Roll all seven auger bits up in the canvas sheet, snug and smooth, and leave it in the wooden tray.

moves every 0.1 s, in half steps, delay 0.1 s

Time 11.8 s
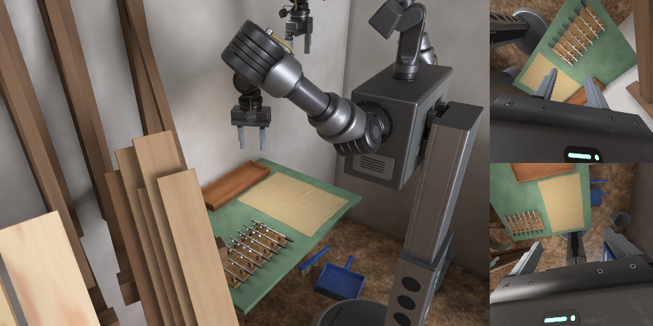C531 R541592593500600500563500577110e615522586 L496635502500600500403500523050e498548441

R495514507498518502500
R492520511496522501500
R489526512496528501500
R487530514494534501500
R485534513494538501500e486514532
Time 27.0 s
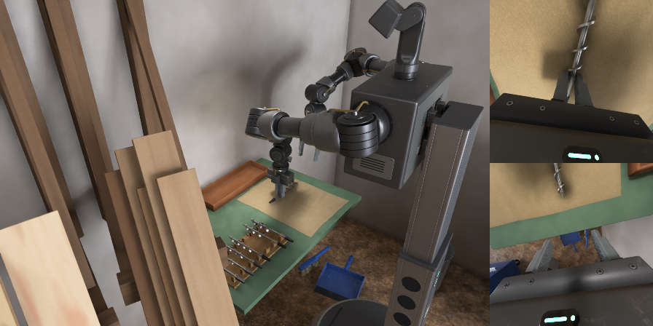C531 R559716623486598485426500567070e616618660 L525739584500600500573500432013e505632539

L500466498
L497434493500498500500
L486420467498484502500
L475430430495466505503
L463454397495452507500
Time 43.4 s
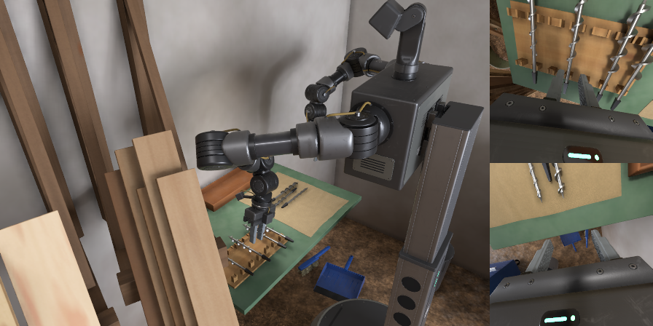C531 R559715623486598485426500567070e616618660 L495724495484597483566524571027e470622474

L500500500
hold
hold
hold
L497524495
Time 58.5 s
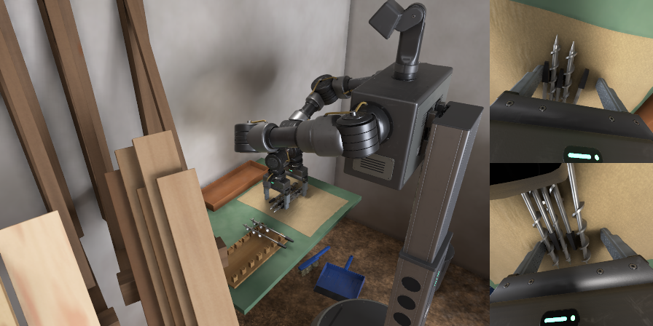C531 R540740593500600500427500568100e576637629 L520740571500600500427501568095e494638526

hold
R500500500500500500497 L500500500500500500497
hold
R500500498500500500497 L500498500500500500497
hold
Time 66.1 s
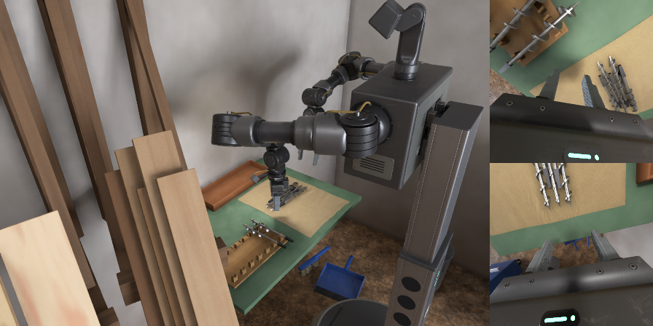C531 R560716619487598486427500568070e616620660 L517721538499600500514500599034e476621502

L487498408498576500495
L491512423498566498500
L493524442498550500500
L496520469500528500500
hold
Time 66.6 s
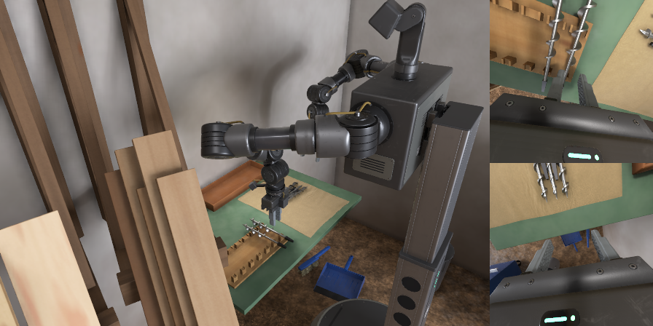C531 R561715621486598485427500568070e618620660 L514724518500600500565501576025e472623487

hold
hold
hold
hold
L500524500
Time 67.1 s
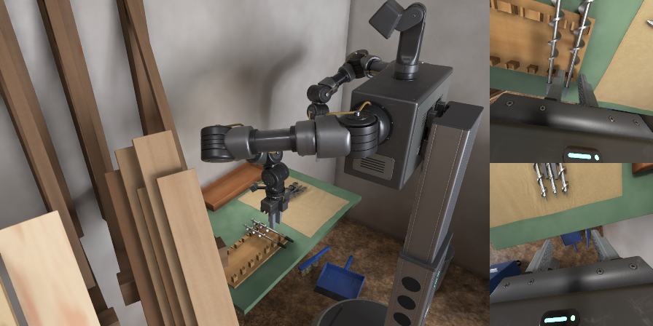C531 R561715621486598485427500568070e618620660 L514724517500600500566500575025e472623487

L502548500
L502556500e507540503
L502546500
L500526500
L500510498
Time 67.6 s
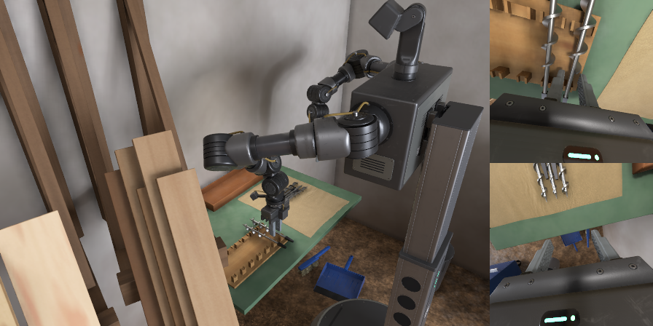C531 R561715621486598485427500568070e618620660 L515735518500600500566500575025e473631487

hold
hold
L500498500500500500474
hold
hold
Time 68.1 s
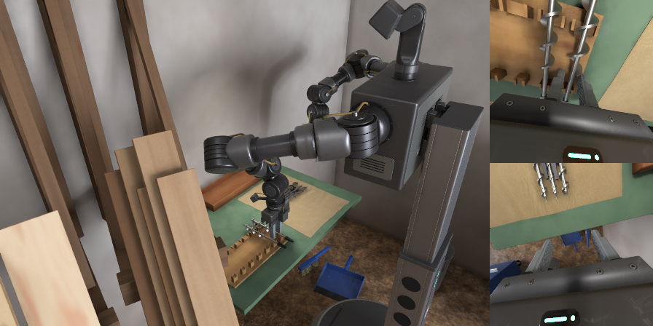C531 R561715621486598485427500568070e618620660 L515736517500600500566500575023e473631487

hold
hold
hold
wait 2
L500468500
L503436507500506500500
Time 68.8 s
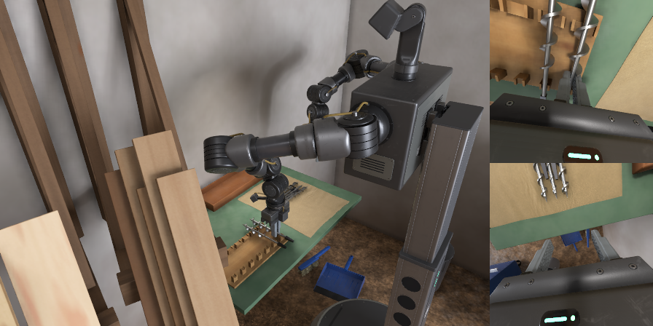C531 R561715621486598485427500568070e618620660 L515735517500600500566500575007e473630487

L507428536500526500500
L514440566500548500500
L516466595500568502500
L520490610500578502500e534480600
L521502614500582500500e542486600
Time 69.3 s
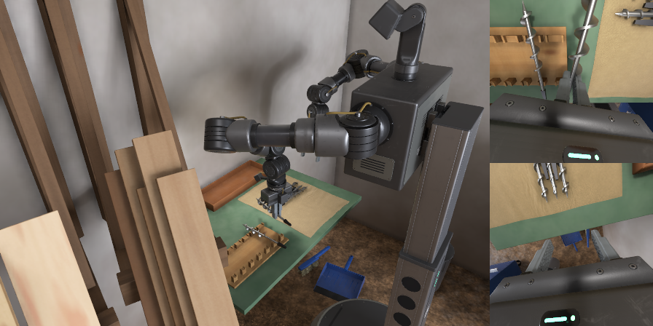C531 R561715621486598485427500568070e618620660 L517721532500600500590501544007e477619505

L521502614502584500500
L521502610502582500500
L521500612502582500500
L521500614502584500500
L520506610502582500500
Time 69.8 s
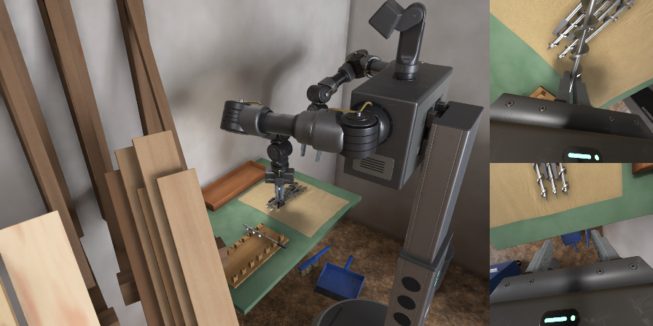C531 R561715621486598485427500568070e618620660 L523722562500600500596500471007e491617528

L517530591502566500500
L512554563502548500500
L506562532502526500500e531558520
L500554508
L498532498
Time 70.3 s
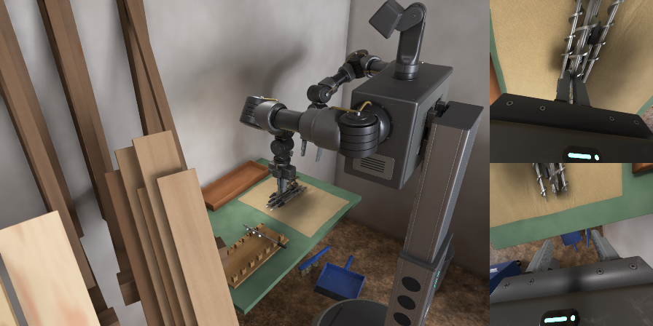C531 R562716621486598485427500568070e618620660 L526733580499600500573500432007e502626539

L499512496500500498510
L500500500500500500505
L500498500500500500500
hold
hold
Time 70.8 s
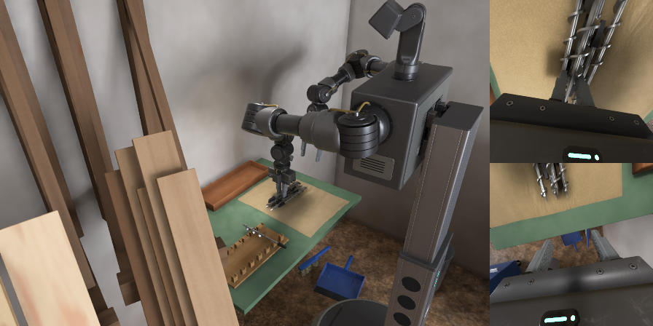C531 R562715621486598485427500568070e618620660 L526735580500600500573500432012e502628538

hold
hold
hold
L500466498500498500500
L498436487500492500503
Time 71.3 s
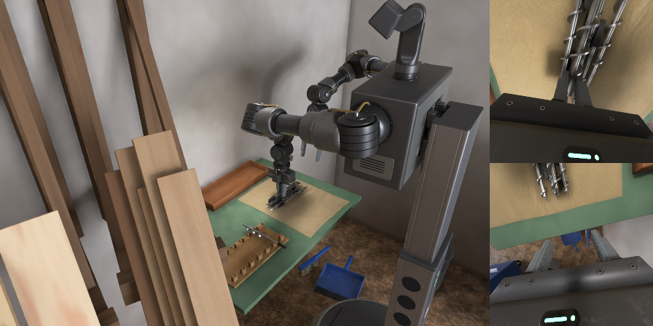C531 R561715621486598485427500568070e618620660 L526735580500600500573500432012e501626538

L487434451500470500500
L477452410500444500505
L469472384500426500500
L467488375500420500503
L468496372498418500500
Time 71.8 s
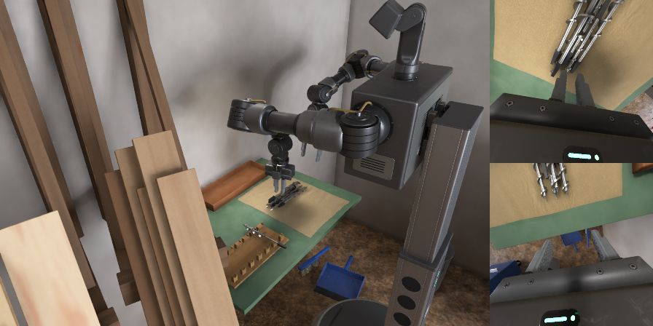C531 R561715621486598485427500568070e618620660 L521722561499600501595501468020e485620520

L469496376498418500500
L467494375498416500500e450498392
L469494376500418500505
L469496376500418500500
L470500380498422500500
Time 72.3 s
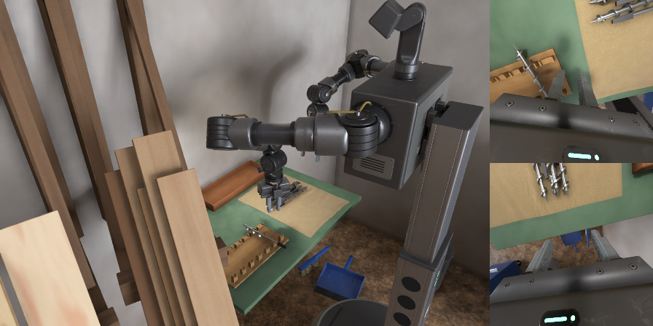C531 R561715621486598485427500568070e618620660 L513721528499600500591501541025e472621490

L474512401498438500500
L484522434500458500500
L492518468500478502500
L498508491498492502500
L500500502
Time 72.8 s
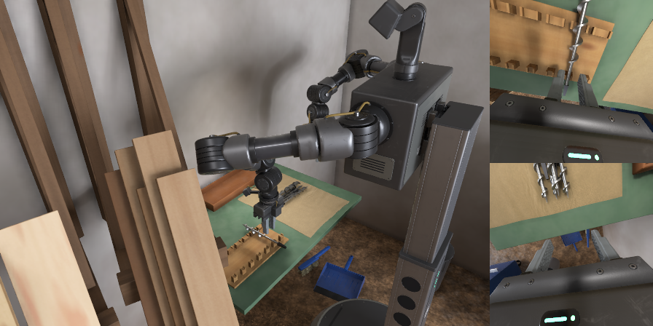C531 R561715621486598485427500568070e618620660 L508724509499600500567501575025e470624473

hold
hold
hold
L500526498
L500548500e504534499
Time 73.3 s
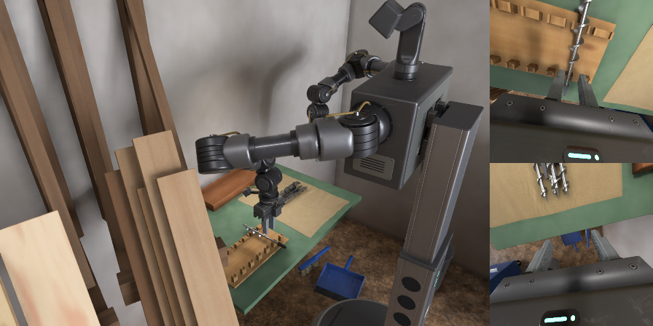C531 R561715621486598485427500568070e618620660 L508724510499600499567501575025e470625474

L500556500e504536499
R500500500 L500546500e504530499
L500528498e504520499
hold
hold
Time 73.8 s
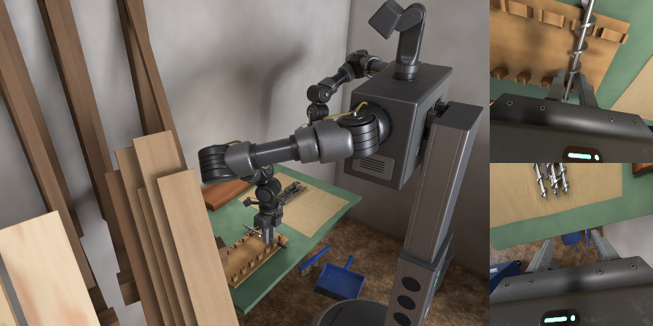C531 R561715621486598485427500568070e618620660 L508735509499600499567501575025e472632474

hold
L500500500500500500475
L500500500
hold
hold
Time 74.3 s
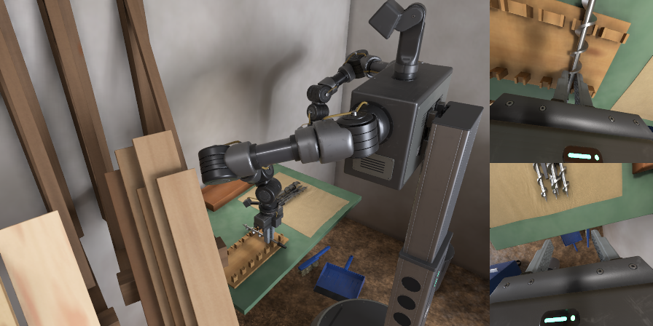C531 R561715621486598485427500568070e618620660 L508735509499600499567501575007e472632474

hold
hold
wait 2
L500466500
L503434507500506500500
L513430539502526500500
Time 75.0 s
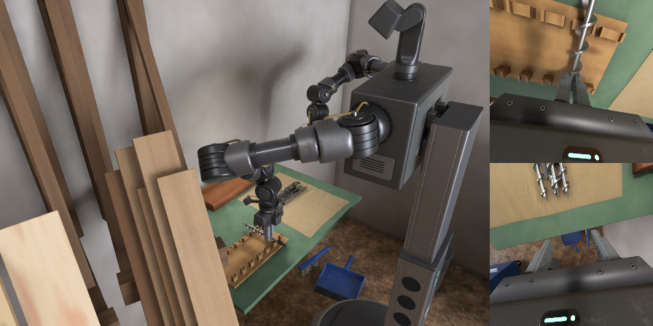C531 R561715621486598485427500568070e618620660 L508729510499600499568501573007e471628474

L527444572500550500500
L536470601498568500500e517474621
L540490618498578500500e528486630
L541502624500582500500e540494628
L544502623502584498500
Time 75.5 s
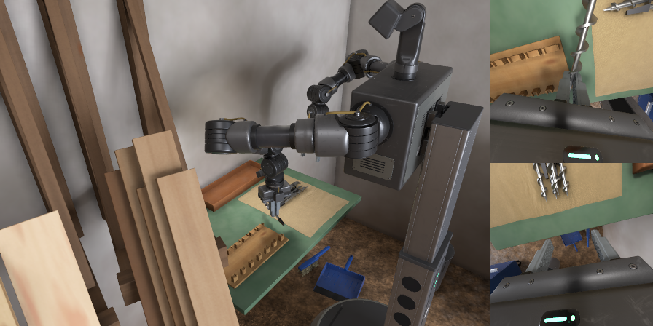C531 R561716621486598485427500569070e618620660 L517722535499600499598501522007e476622503

L544502621502584498500
L542500620502582500500
L542502620502582500500
L540506618502580500500
L533530594502566498500
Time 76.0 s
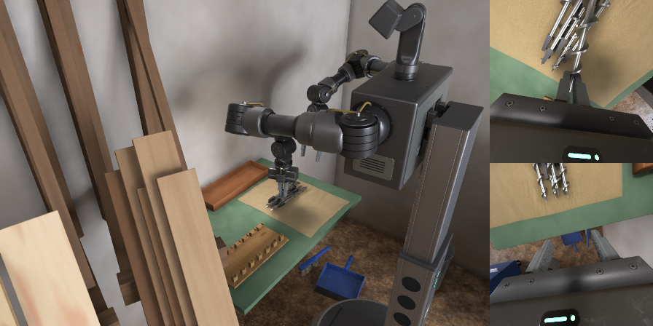C531 R561715621486598485427500568070e618620660 L527723567499600499586500450007e492621530

L524554568502548498500
L510562532502526500500
L502552509
L499532496
L498512498502498498510
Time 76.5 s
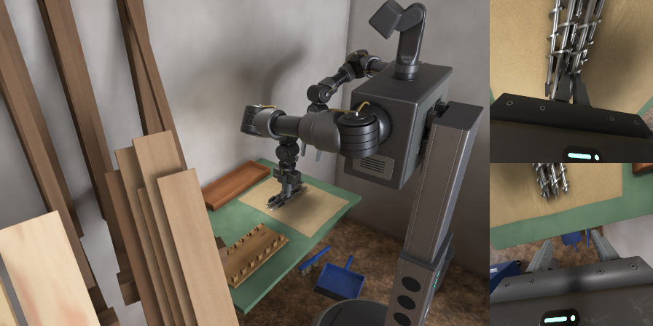C531 R561715621486598485427500568070e618620660 L531735576499600500573500431007e501630537

L498500498500498500505
L500498498500500500500
Le501490504
hold
hold
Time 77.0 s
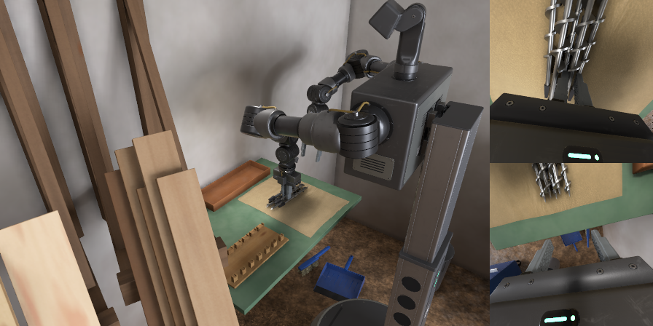C531 R562716621486598485427500568070e618620660 L531735576500600500573501432012e501629537

L500500500
hold
hold
R468510498503500496494 L500470500500498500500
R436520494507500493488 L496442501500492500503
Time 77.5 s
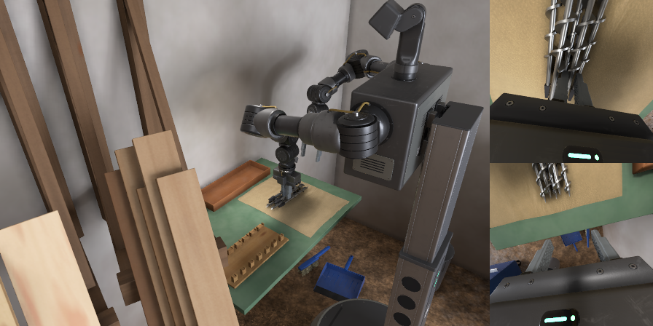C531 R560716621487598486427500569070e615621659 L531734576500600500573500432012e501627537

R422522491507500493500 L483442505500464500500
R431520491507500493493e422506462 L470464506500436500505
R448516496507500495500e439504468 L467484512500420500500
R464512497505500497497e458502476 L467498514500416500503
R474512499502500498500e465504479 L469504514500414500500
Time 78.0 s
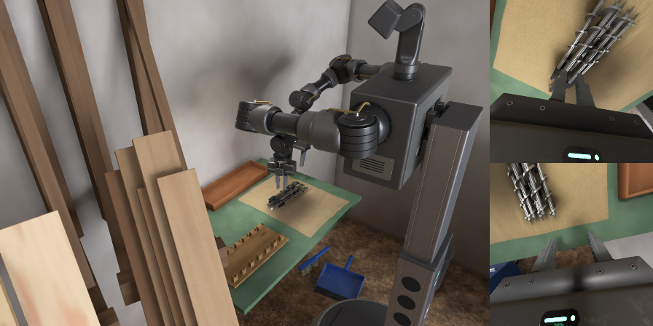C531 R544721619492599491427500568053e597623650 L524725578500600500598500480020e497624534

R474510499502500498500 L467504514500414500500
R472510499504500499500 L465508514500414500500
R470510496505500497496 L463508513500414500505
R470510496 L465506514500414500500
R472510497503500496497 L465506514500414500500
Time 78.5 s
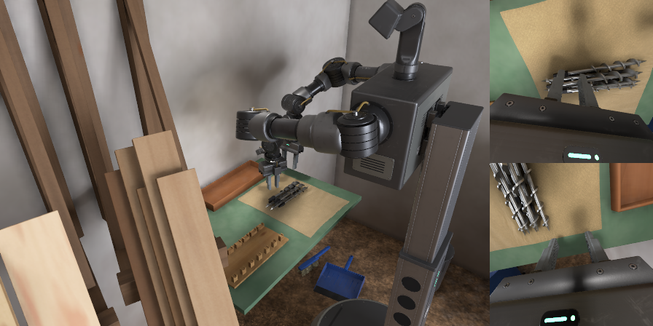C531 R536724619495600494427500568049e588624645 L515726582500600500583500555025e496630531

R474510499 L467506514500414500500
R474510497502500498500 L467506514500414502504
R474510497505500497500 L465506514500414502500
R474510497505500497496 L467506514500414500503
R472510497 L465506514500414500500
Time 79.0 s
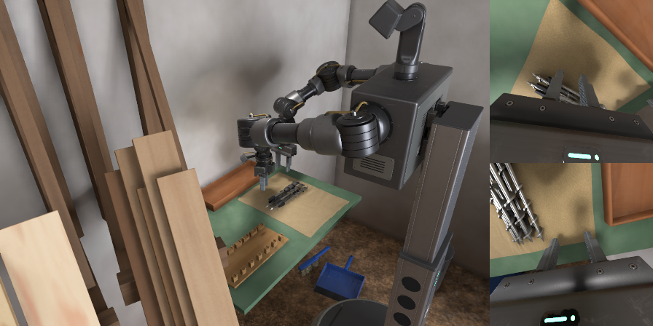C531 R529727618497600497427500568042e581626638 L506728586500600499519501598032e497636531

R472510499502500498500 L465508514500416500500
R472510499505500497500 L467506514502414502500
R472510499505500497495 L467506514500414502505
R472510497 L465506514500414500500
R474510497502500498500 L467506512500420500500
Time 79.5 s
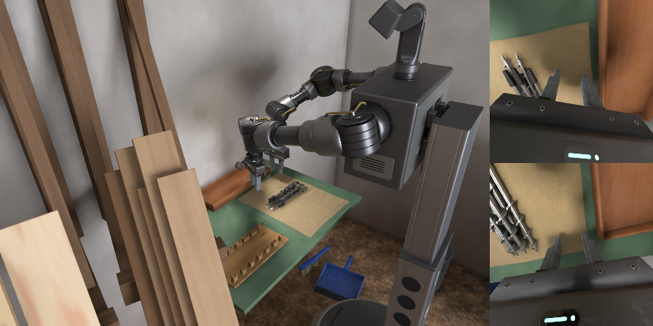C531 R522730618499600499427500568037e573629629 L496730589501600499444501583037e502640534

R484506497 L480504508500448500500
hold
hold
hold
R500516500 L498514500
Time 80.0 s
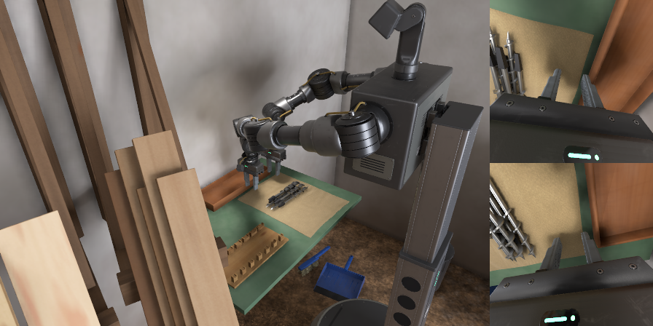C531 R520730617500600500427500568037e571629626 L494731590501600499427501568037e504640536

R500530500 L496530501
R500538500 L498538502
R500532502 L500532502
R502528500 L500526500
R500520498 L500520500502500502500
